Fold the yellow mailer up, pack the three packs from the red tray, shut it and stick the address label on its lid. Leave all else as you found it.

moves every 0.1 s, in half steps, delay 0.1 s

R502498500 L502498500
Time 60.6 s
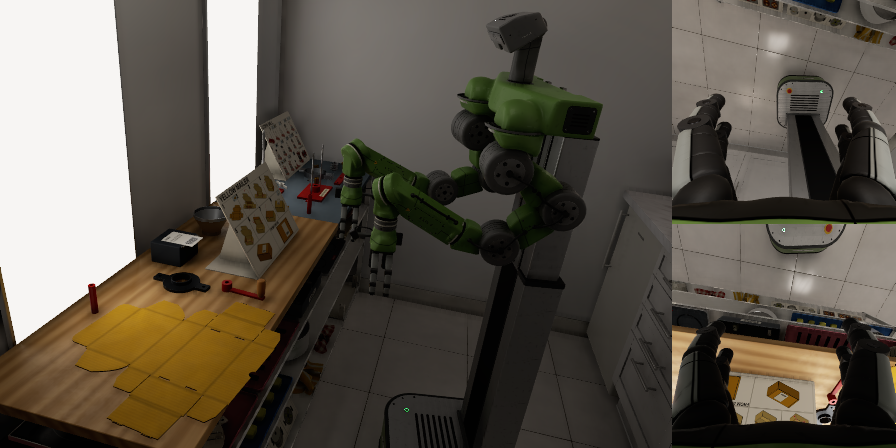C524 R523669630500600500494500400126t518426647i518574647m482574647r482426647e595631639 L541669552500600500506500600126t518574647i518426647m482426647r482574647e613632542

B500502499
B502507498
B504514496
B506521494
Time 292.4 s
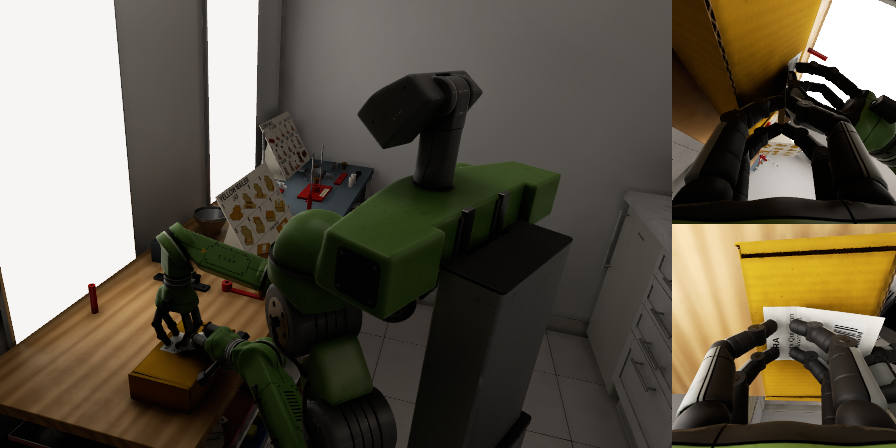C524 R419691500495600501596505474012t519486646i518514646m482514646r482486647e498638490 L437685490439538569446416498000t519507646i518494646m482491646r482503646e513677382

L499502501
hold
Ri500501501 Lt500495498i500506497m500507497r500493496
Lt500494497i500508496m500507497r500493496
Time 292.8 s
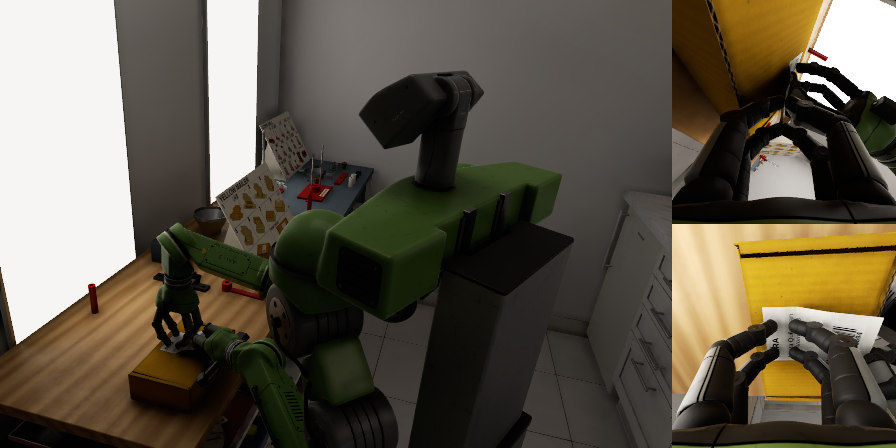C524 R419691500495600501596505474011t519486646i518513646m482513646r482486647e498638490 L437685490439538569446416498000t519507646i518494646m482493645r482501646e513677382

Lt500495498i500507497m500506498r500494497
Lt500498499i500502499m500502499r500498499
Ri500502501m500502501 Lt500501500i500499500m500499500r500500501
Lt500502500r500502500
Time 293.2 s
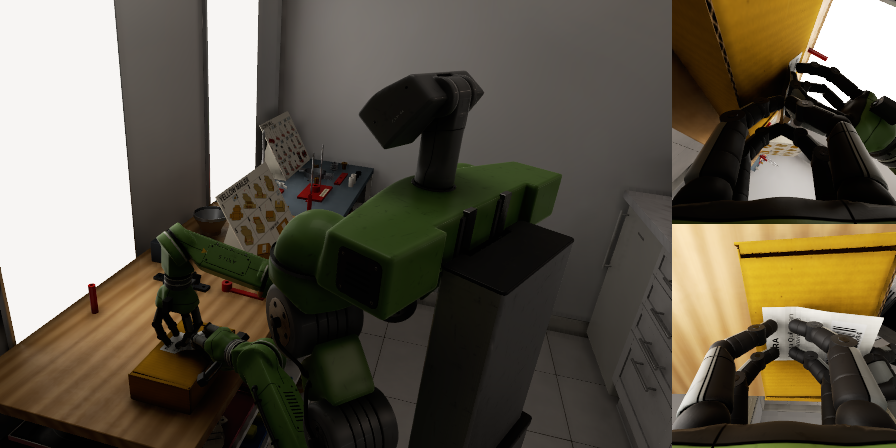C524 R419691500495600501596505474011t519486646i518513646m482513646r482486647e498638490 L437685490439538569446416498000t519507646i518494646m482493645r482502645e513677382

Rr500499500 Lt500503500i500498500m500497500r500503500
Lt500503500i500497500m500497500r500504500
Lt500505500i500492500m500494500r500508500
Li500491501m500495501r500510501
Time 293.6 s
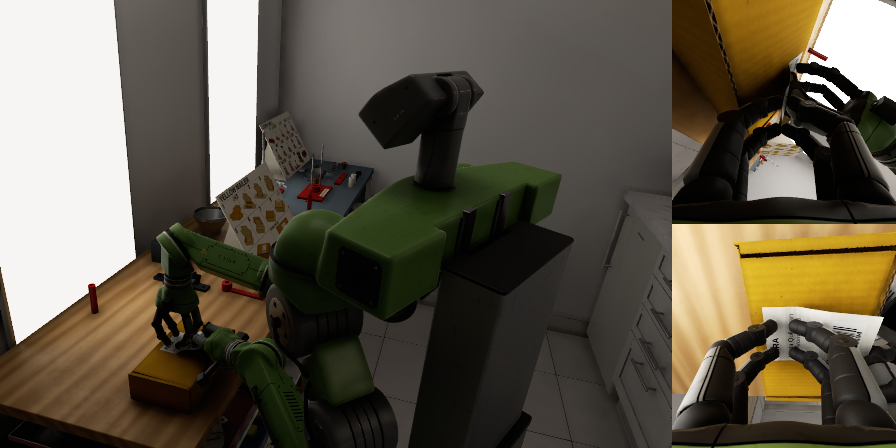C524 R419691500495600501596505474011t519486646i518513646m482513646r482486646e498638490 L437685490439538569446416498002t519510646i518492646m482490645r482505645e513677382

Lt500503501i500491501
Ri500503502 Lt500502501i500493501
Rm500503502 Lm500499501
L506500500m500499501r500501500
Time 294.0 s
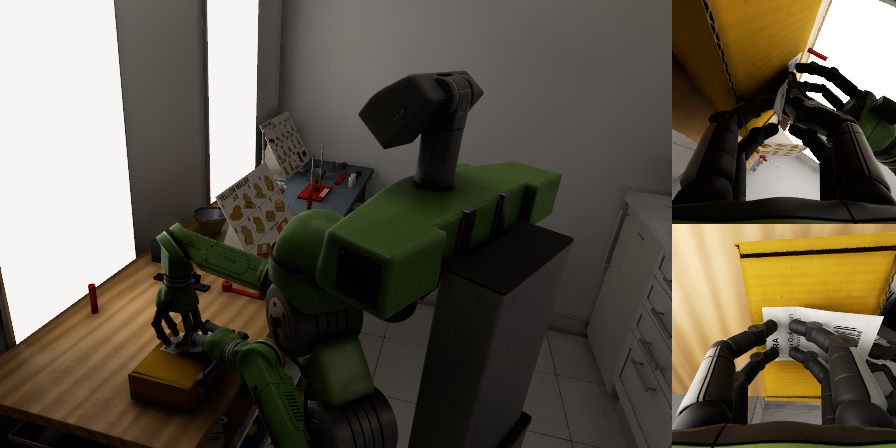C524 R419691500495600501596505474012t519486646i518513646m482513646r482486646e498638490 L437685490439538569446416498014t519514647i518485646m482486646r482514646e513677382

Rr500501500 L507500499r500501500
L510502499
L510502499
Ri500503502 L510502496i500497500
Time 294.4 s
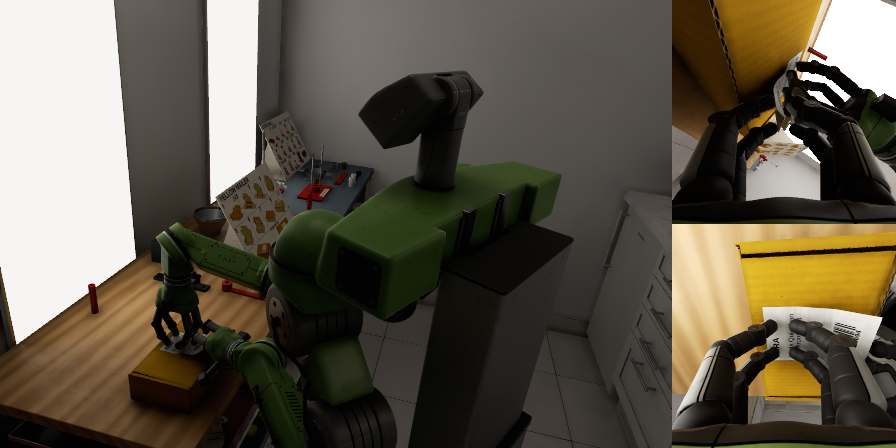C524 R419691500495600501596505474012t519486646i518514647m482514647r482486646e498638490 L438685490439538569446416498015t519515647i518484647m482485647r482515646e513677381

L510502496
Rm500503501 L512502495i500498500
L512502495
L513502494
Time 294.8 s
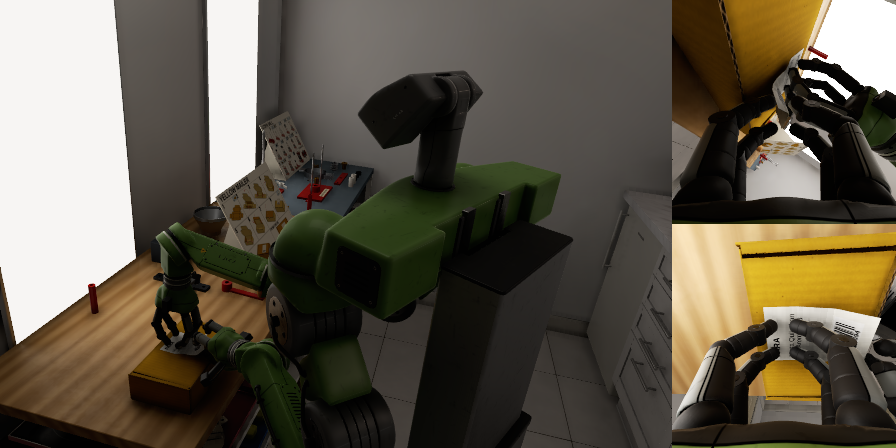C524 R419691500495600501596505474012t519486646i518514647m482514647r482486646e498638490 L439685490439538570446416498015t519515647i518484647m482485647r482515646e513677380

L513502494i500498500
Rm500502501 L516500494i500499499
Ri500502501 L516500494
L519500491
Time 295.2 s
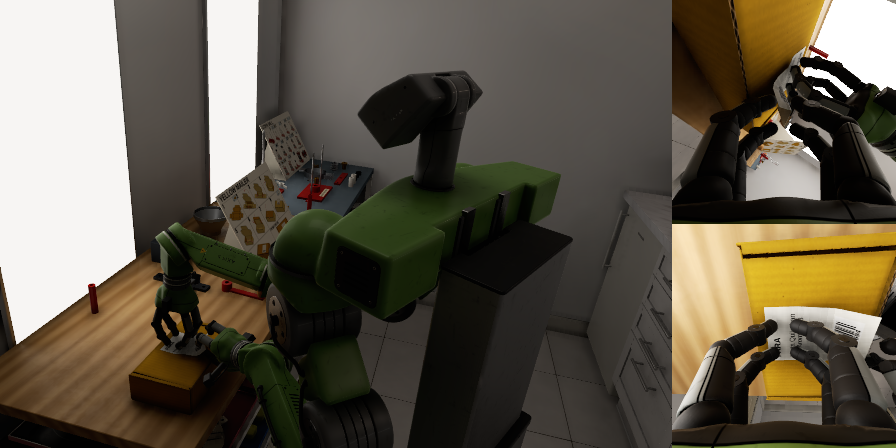C524 R419691500495600501596505474013t519486646i518515647m482515647r482486646e498638489 L441685489439538569446416498015t519515647i518484647m482485647r482515646e513676378

L519498494i500500499
Ri500502501m500501501 Li500501500
hold
hold
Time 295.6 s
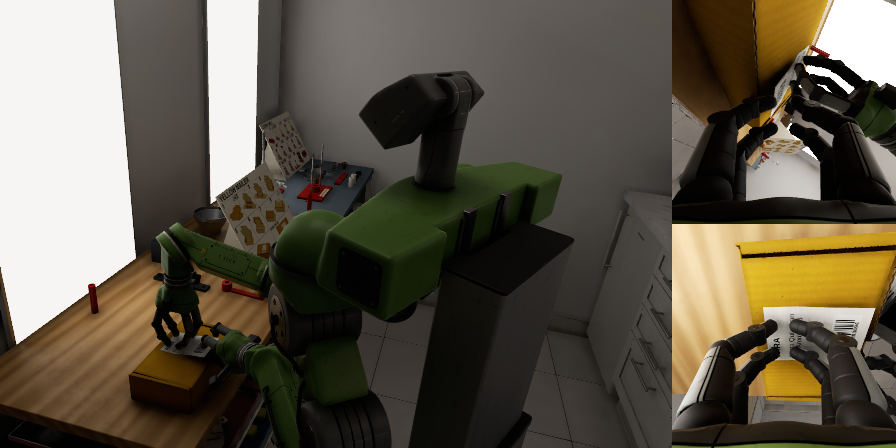C524 R419691500495600501596505474012t519486646i518514647m482514647r482486646e498638490 L443685488439538569446416498015t519515647i518484646m482485647r482515646e512676376

Li500501500
L501500501
L500502503
Ri500502501
Rm500501500
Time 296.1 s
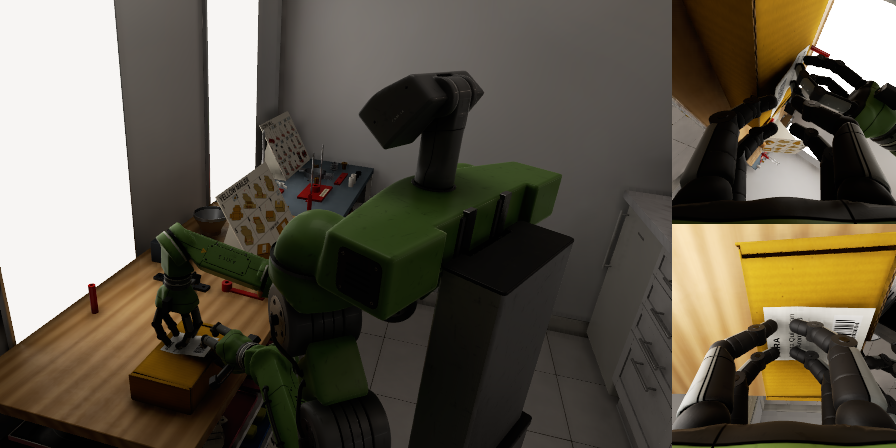C524 R419691500495600501596505474012t519486646i518514647m482514647r482486646e498638490 L443685489439538569446416498014t519515647i518485646m482485647r482515646e512676376

hold
hold
R510510493 L529486484500500497500
R519510485m500500501 L554472464496498496500
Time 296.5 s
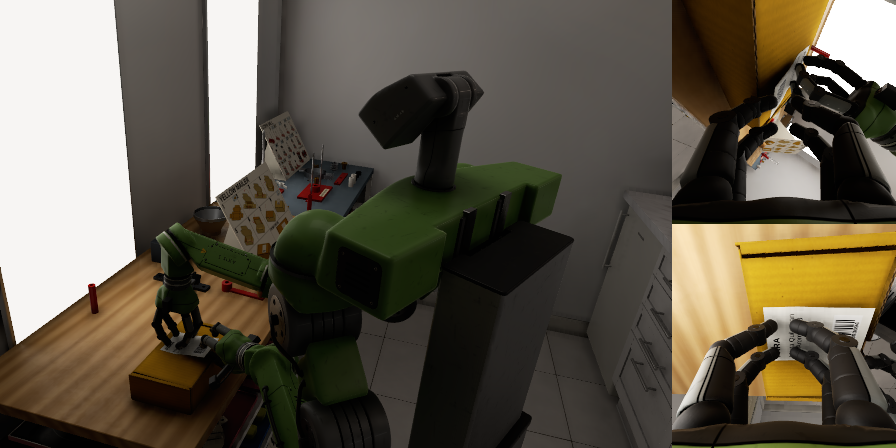C524 R419691500495600501596505474011t519486646i518513646m482514646r482486646e498639489 L445685488439539569445416498014t519515647i518485646m482485647r482515646e512675374

R534510477 L550466436480490496500e468476445
R545510475r500499500 L528468412466482498500e463480463
R553510478m500504502 L516472402458476498500
R554510485i500506502m500505502 L512472400455474498500
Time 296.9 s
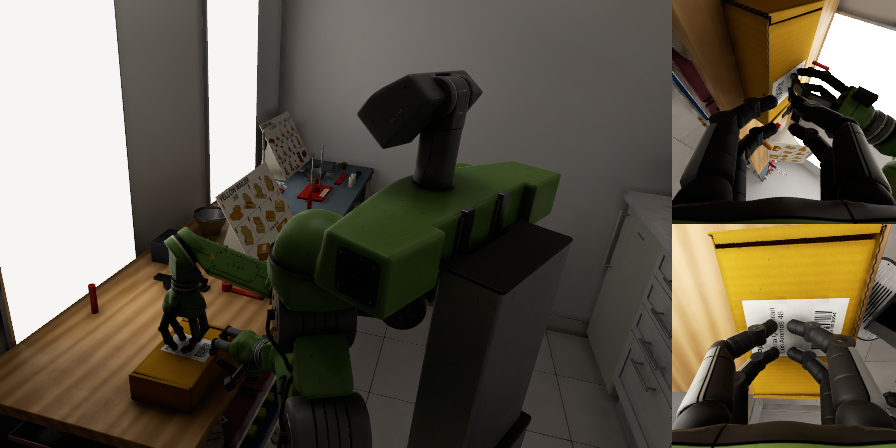C524 R426691495494600502596506474010t519486646i518511646m482511646r482486646e505643487 L452679471434552554443418509014t519515647i518485646m482485647r482515646e505670365

R553510490 L512474400455474498500e453490508
R551510494i500507502m500506502e524516497 L511476408456476499500e458498517
R538508509 L508486441472482499500e474502519
R521508526i500507502m500507502
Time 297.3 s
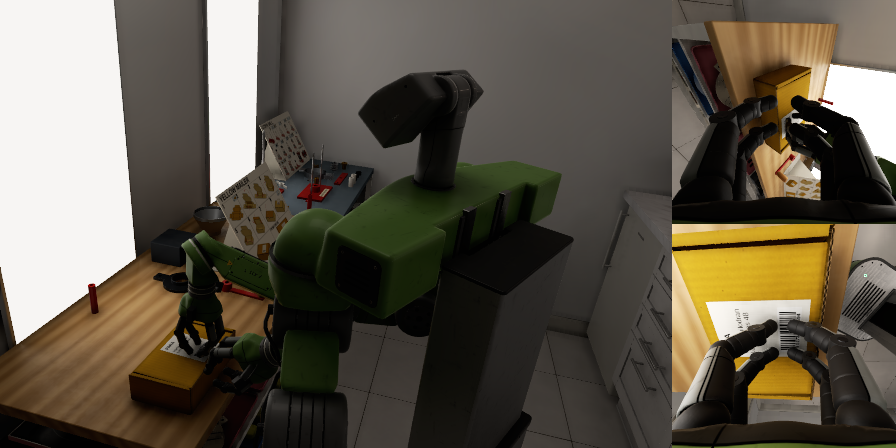C524 R434691494494600501596506474011t519486646i518513646m482512646r482486646e512647486 L453674454429563530440423521014t519515647i518485646m482485647r482515646e498668365

R497508530i500506502
R473508524i500506502m500506502 L501500501
R459508521i500503502
R454508518m500501501
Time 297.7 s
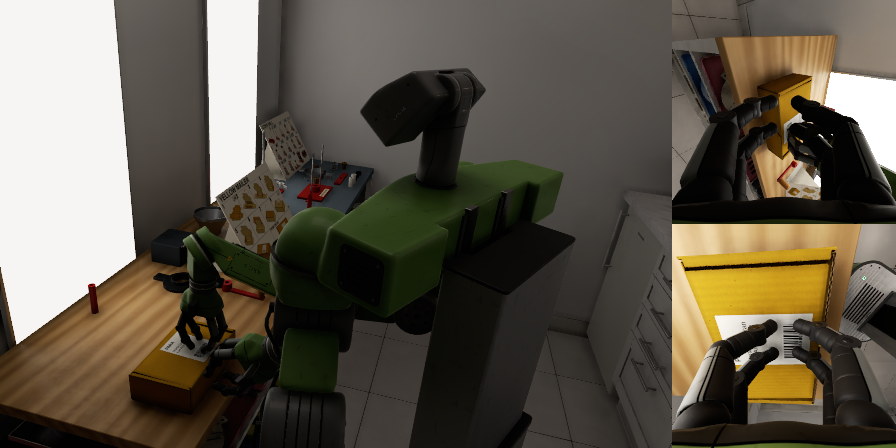C524 R431691499495600501596505474018t519486646i518520648m482519648r482486646e508645489 L454674452428564527440423521014t519515647i518485646m482485647r482515646e497668366

R453510516i500498501m500498500
R453510516i500496500m500497500
R454510512i500494500m500496500
R456510508i500492499m500496499
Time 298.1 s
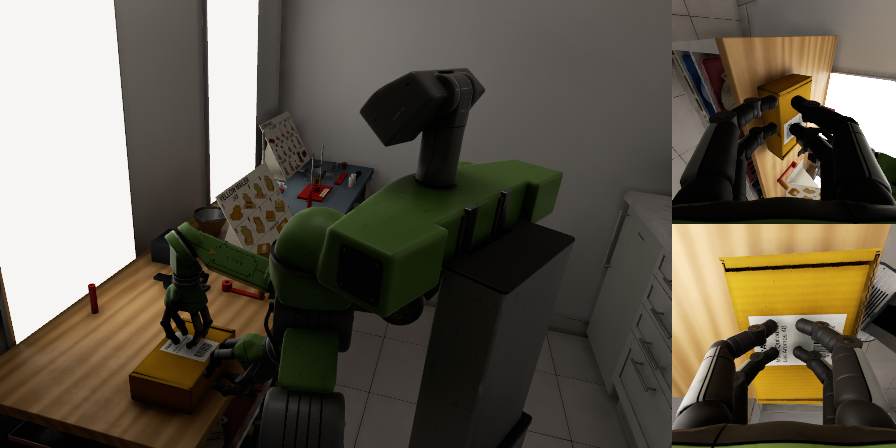C524 R423690501496600501596504474019t519486646i518521648m482518648r482486646e501640490 L454674452428564527440423521014t519515647i518485646m482485647r482515646e497668367

R468510491i500492499m500496499
R483504478i500493499m500496499
R499472484501498507500i500495500
R514440503502500511500
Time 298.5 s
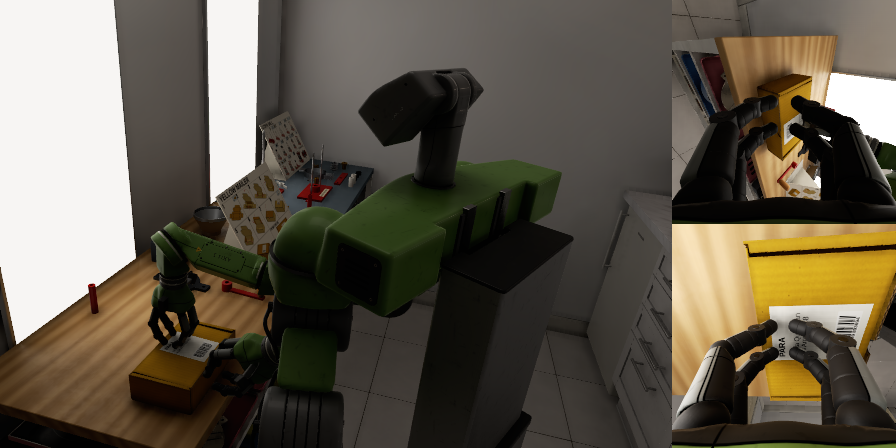C524 R417691499496600501596504474011t519486646i518513647m482513646r482486646e495636490 L453675452428564526439423522014t519515647i518485646m482485647r482515646e497668367

R538434533504500513500i500501500
R560456554502500511500m500501500
R571470565501500510500
R572472567502500509500i500502500
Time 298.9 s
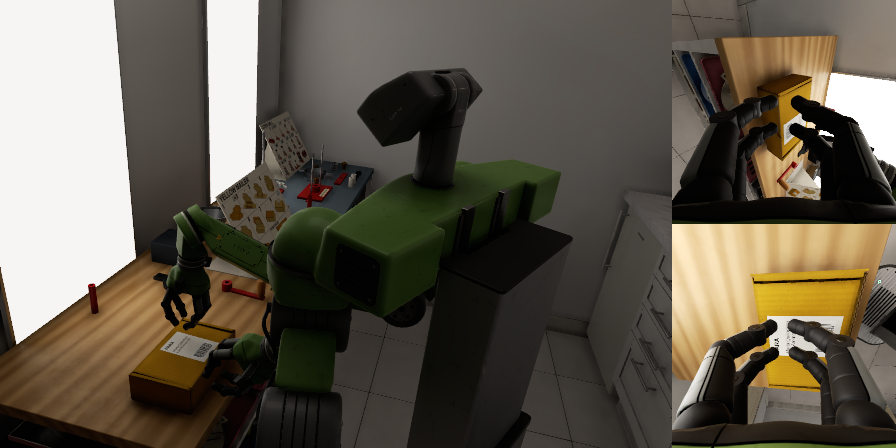C524 R424680506487599503596514474011t519486646i518513647m482513647r482486646e504639491 L453675452428564527439423522014t519515647i518485646m482485647r482515646e497668367

R571474565502500509500
R569474564502500509500
R569474564502500509500
R565474560504500507500
